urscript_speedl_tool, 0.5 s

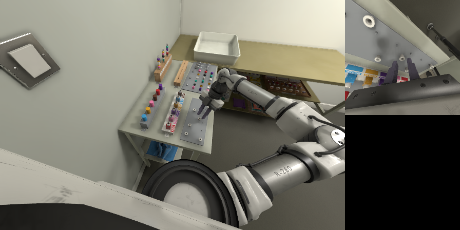R 159 497 383, -34 91 -23, 56 0 -83, 25. Camera 543, 0 79 61, 100 0 0

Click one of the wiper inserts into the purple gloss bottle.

speedl(in_tool([-0.011, -0.001, 0.011, -0.01, 0.74, -0.01]), a=5)
rq_move(197)
